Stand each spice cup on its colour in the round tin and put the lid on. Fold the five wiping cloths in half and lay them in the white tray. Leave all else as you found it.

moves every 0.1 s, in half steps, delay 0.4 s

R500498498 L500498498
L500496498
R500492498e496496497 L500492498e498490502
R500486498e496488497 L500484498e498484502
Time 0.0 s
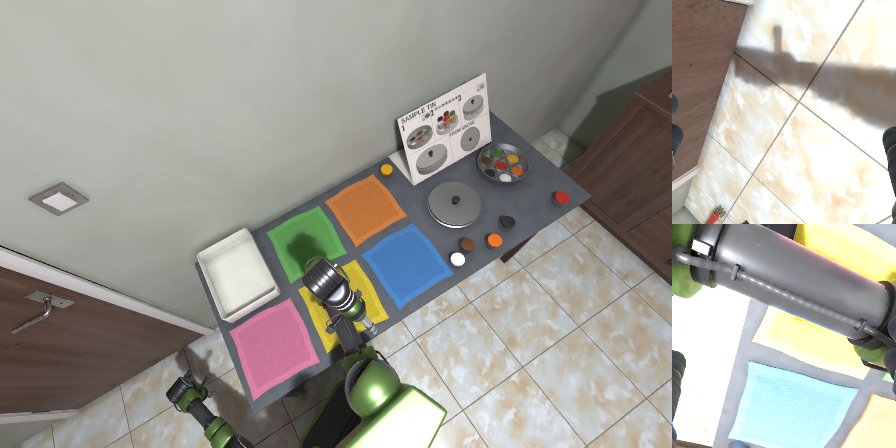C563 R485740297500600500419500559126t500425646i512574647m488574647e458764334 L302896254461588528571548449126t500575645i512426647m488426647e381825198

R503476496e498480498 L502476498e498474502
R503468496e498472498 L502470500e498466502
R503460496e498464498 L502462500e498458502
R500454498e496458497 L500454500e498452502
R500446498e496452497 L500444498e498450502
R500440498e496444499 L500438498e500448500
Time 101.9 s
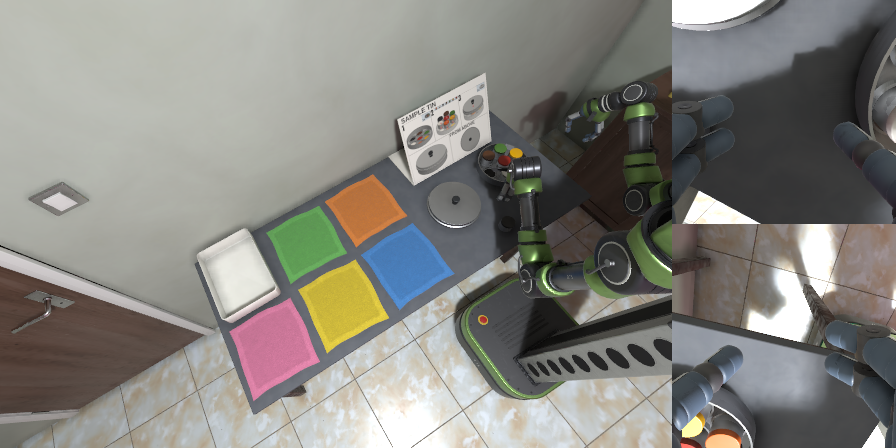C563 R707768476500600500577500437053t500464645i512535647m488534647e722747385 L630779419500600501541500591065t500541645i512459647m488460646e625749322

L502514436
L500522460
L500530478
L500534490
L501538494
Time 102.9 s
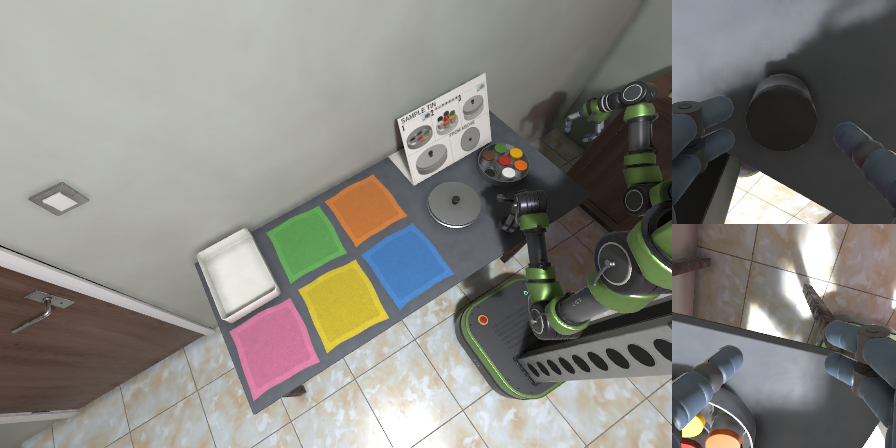C563 R707768476500600500577500437053t500464645i512535647m488534647e721747385 L631787393500600500546500589065t500541645i512459647m488460646e626751293

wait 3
Lt500495500i500505499m500505500
hold
Lt500495500i500505500m500505500
Lt500495500i500505500m500505500
Lt500495500i500505500m500505500
Lt500495500i500505500m500505500
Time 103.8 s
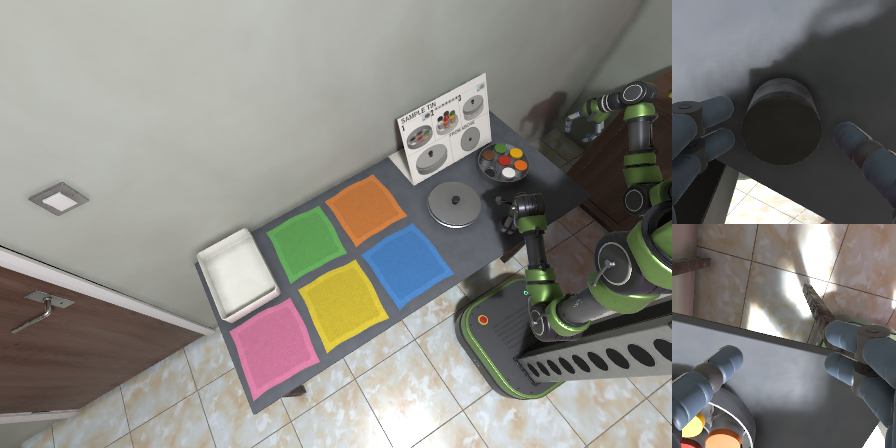C563 R707768475500600500577500437053t500464645i512535647m488534647e721747385 L632791393500600500546500589060t500539645i512462646m488462646e626751292

Lt500495500i500505500m500505500
Lt500495500i500505500m500505500
Lt500499500i500501500m500501500
Lt500496499i500503499m500503499
Lt500491498i500506499m500506499
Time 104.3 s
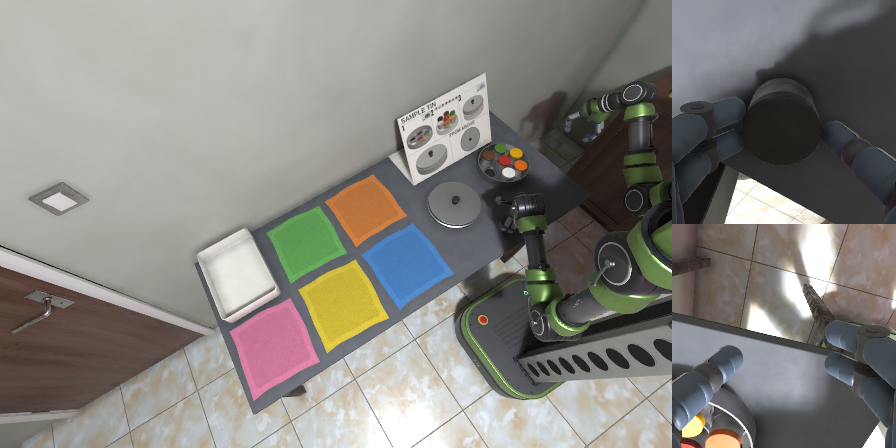C563 R707768475500600500577500437053t500464645i512535647m488534647e721747385 L632791393500600500546500589045t500531645i512469646m488469647e626751292

Lt500489497i500508498m500508498
hold
Lt500489497i500509498m500509498
Lt500490498
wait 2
L498486498
L498472498
L500452498
L500438500
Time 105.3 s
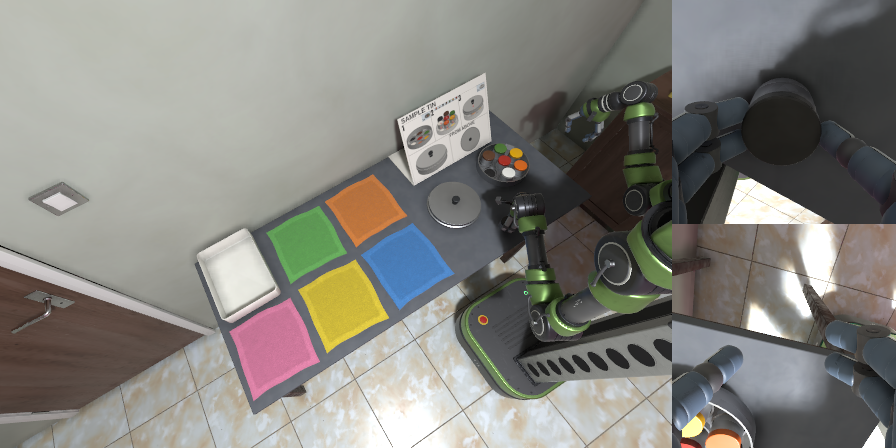C563 R707768475500600500577500437053t500464645i512535647m488534647e721747385 L632791393500600500546500589042t500529645i512470646m488470646e626751292

L500434514
L499440532
L498458562
L496478586
L495492607500498500500
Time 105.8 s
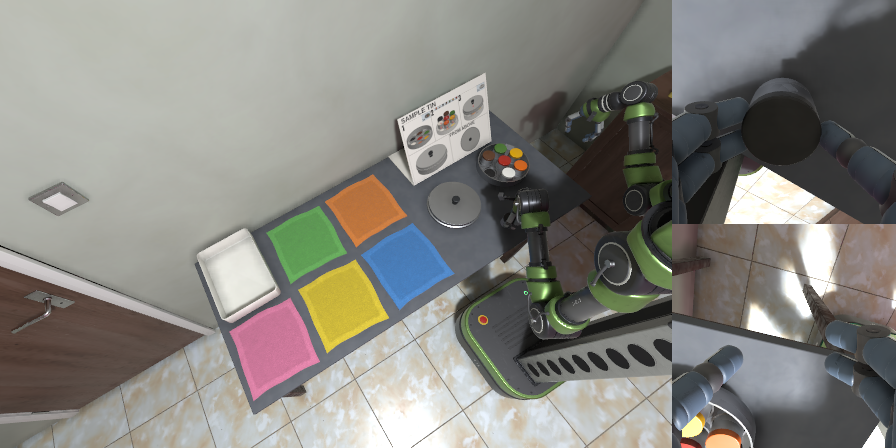C563 R707768475500600500577500437053t500464645i512535647m488534647e721747385 L631782393500600500546500589042t500529645i512470646m488470646e626751294

L496496613
L495498617
L495498617
L495496617
L496496615502498500500
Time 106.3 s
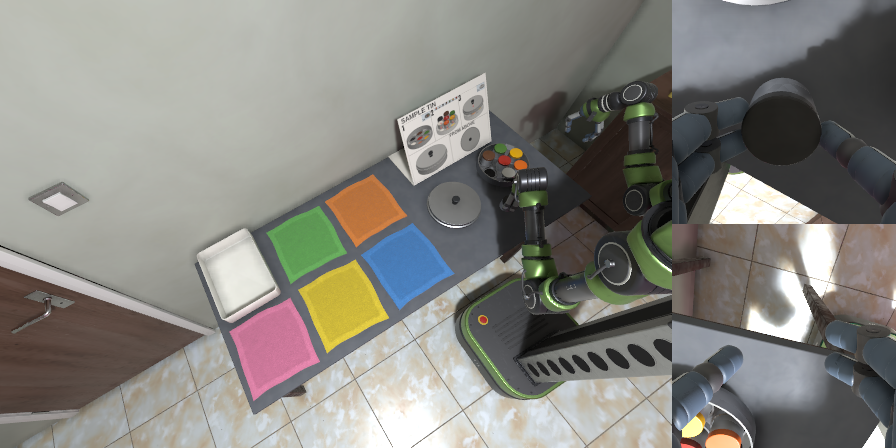C563 R707768476500600500577500437053t500464645i512535647m488534647e721747385 L631776412500600499546501589042t500529645i512470646m488470646e625750316

L496496615
L494498611
L495500596
L495506578
L498520552
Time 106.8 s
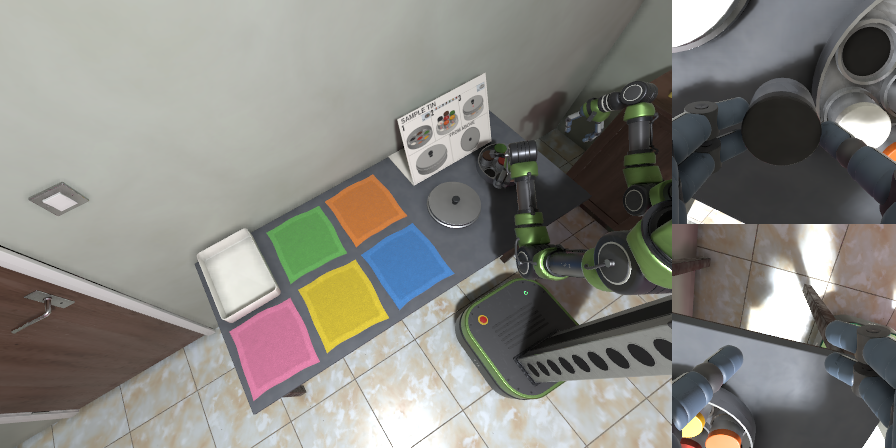C563 R707768476500600500577500437053t500464645i512535647m488534647e721747385 L630776435500600499545501589042t500529645i512470646m488470646e625745335

L497532530
L498536512502498500500
L500532502
L500520498
hold
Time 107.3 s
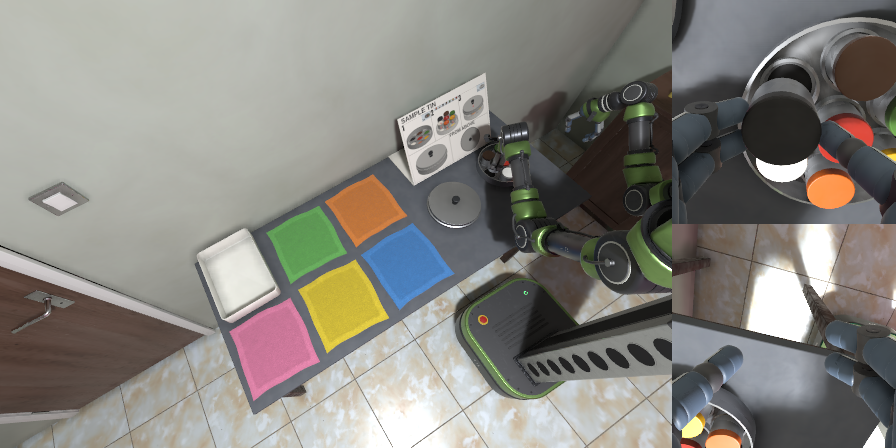C563 R707768476500600500577500437053t500464645i512535647m488534647e721747385 L629779454500600499545501589042t500529645i512470646m488470646e624736353

L499502496
hold
hold
hold
L498500498
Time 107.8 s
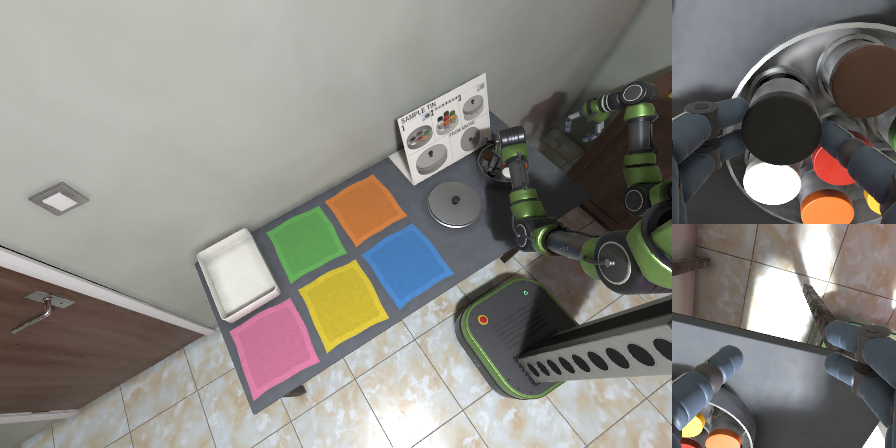C563 R707768476500600500577500437053t500464645i512535647m488534647e721747385 L629784455500600500544501590042t500529645i512470646m488470646e624736353

L498504498
L498508498
L500508498
L500510498
L500510498
L498510498
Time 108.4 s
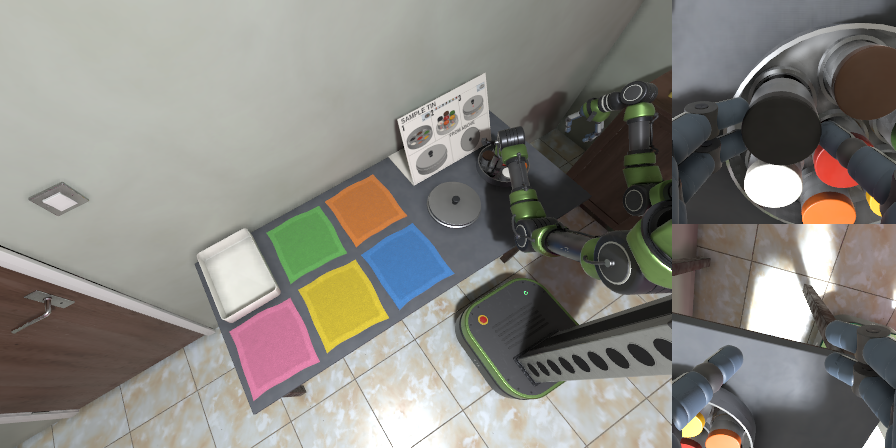C563 R707768476500600500577500437053t500464645i512535647m488534647e722747385 L629784455500600500544500590042t500529645i512470646m488470646e624736353

L498508498
L498506498
L498506498
hold
hold
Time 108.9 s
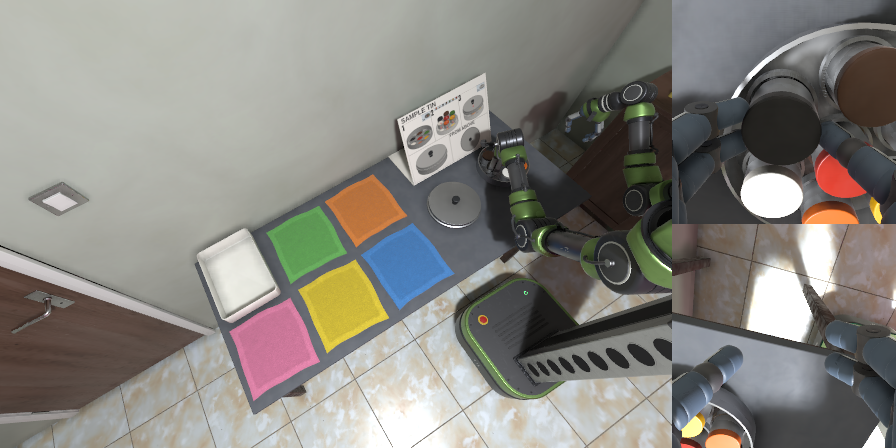C563 R707768476500600500577500437053t500464645i512535647m488534647e722747385 L629787455500600500544501590042t500529645i512470646m488470646e624736353

L501498496
hold
hold
hold
Lt500495499i500505499m500505499
Lt500499500i500501500m500501500
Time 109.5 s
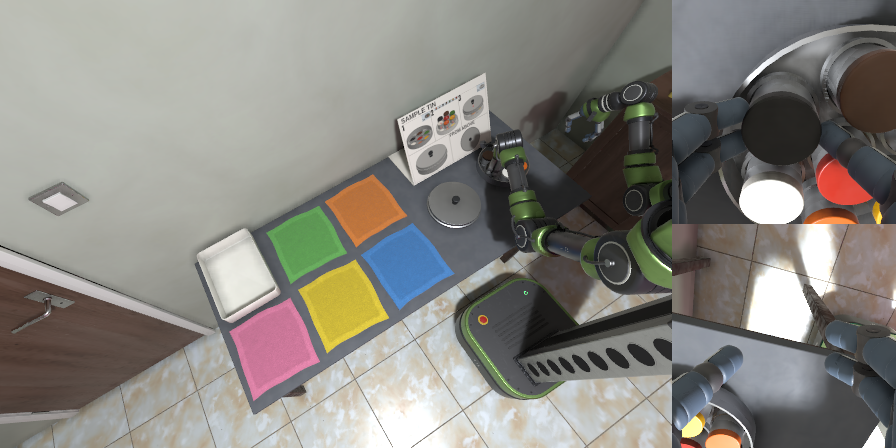C563 R707768476500600500577500437053t500464645i512535647m488534647e721747385 L629788455500600500544500590042t500529645i512470646m488470646e624737352

Lt500501500i500498500m500498500
Lt500502500i500497500m500497500
Lt500502500
hold
Lt500502500m500499500
Lt500502500
hold
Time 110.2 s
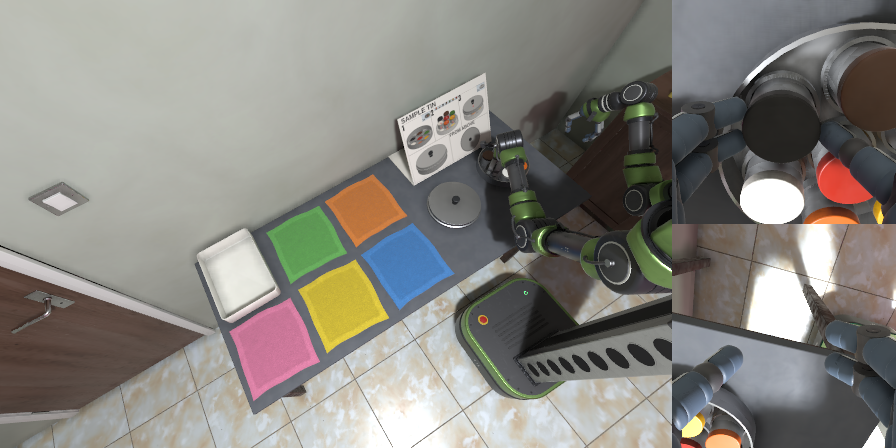C563 R707768476500600500577500437053t500464645i512535647m488534647e722747385 L629788455500600500544500590048t500533645i512467646m488467647e624737352

hold
L498488498
L498474498
L498460498
L499452496
L490452488
L479458480
L459474465
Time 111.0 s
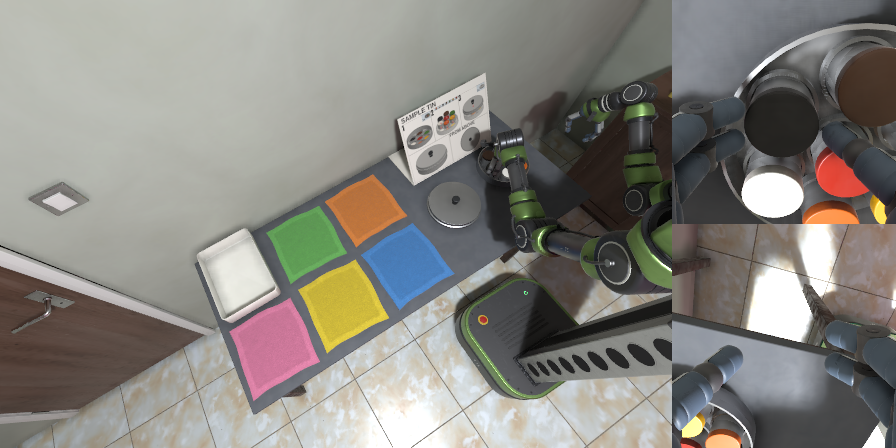C563 R707768476500600500577500437053t500464645i512535647m488534647e722747385 L629785455500600500544500590050t500534645i512467646m488467647e624736353

L443488450
L429496436500502498500
L420498430
L415500425
L413500425
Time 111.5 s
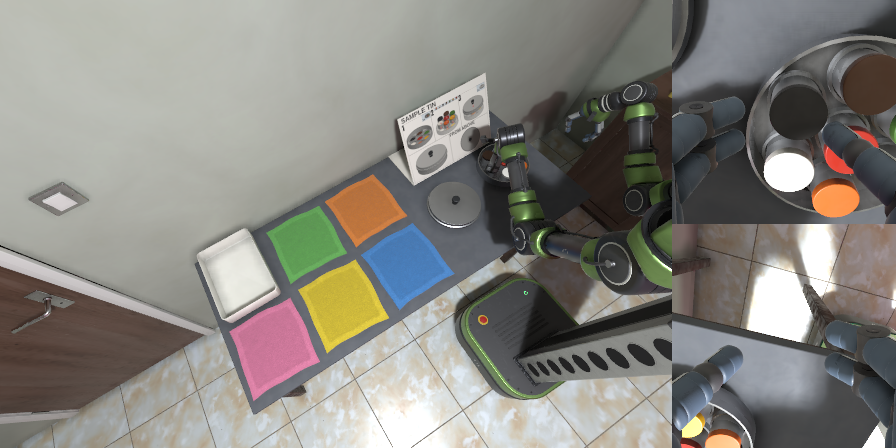C563 R707768476500600500577500437053t500464645i512535647m488534647e722747385 L623777450500600500544500590050t500534645i512467646m488467647e622738349

L413500425
L414500427
L416500428
L422502431
L433502441
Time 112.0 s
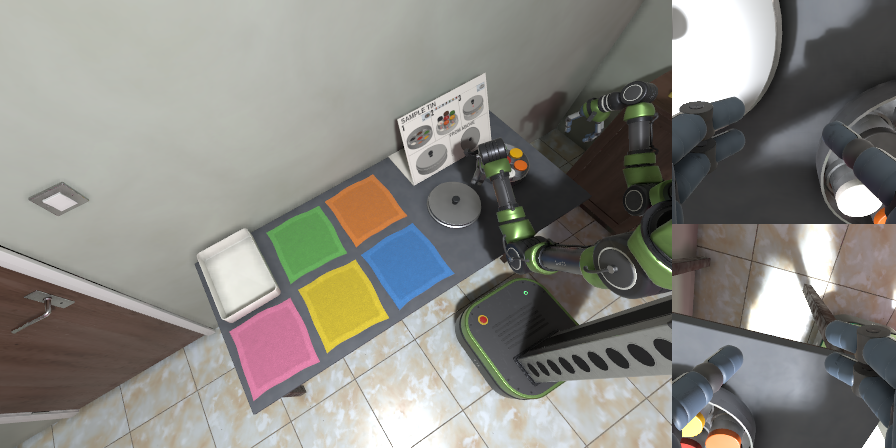C563 R707768475500600500577500437053t500464645i512535647m488534647e721747385 L607777436501600501545499590050t500534645i512467646m488467647e618743340

L445508451
L461516465
L475526478
L487530490
L495534495
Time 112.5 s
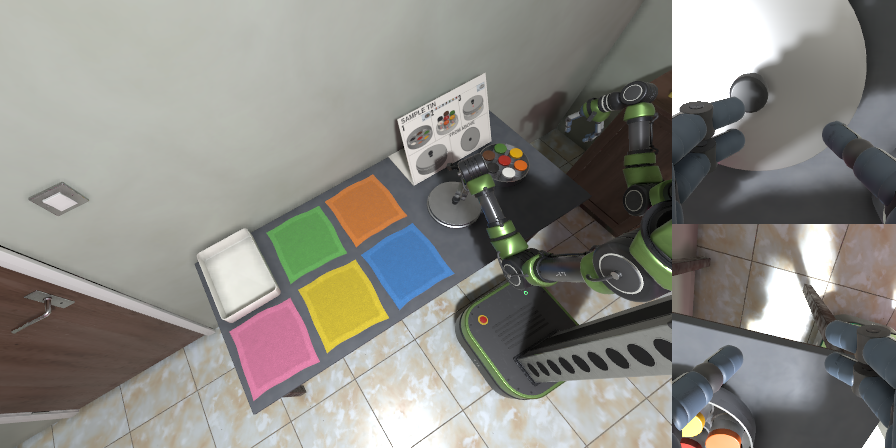C563 R707768475500600500577500437053t500464645i512535647m488534647e722747385 L590778422501600501545499590050t500534645i512467646m488467647e614746330

L498536498
L501536496
L500532498
L500528498
L500518498
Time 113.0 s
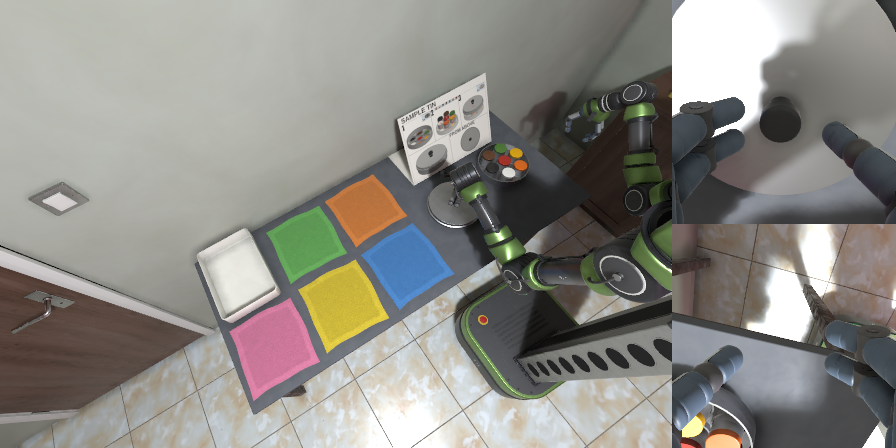C563 R707768476500600500577500437053t500464645i512535647m488534647e721747385 L586784419501600500545500590050t500534645i512467646m488467647e614747327

hold
hold
hold
Lt500496500i500504500m500504500
Li500505500m500505500
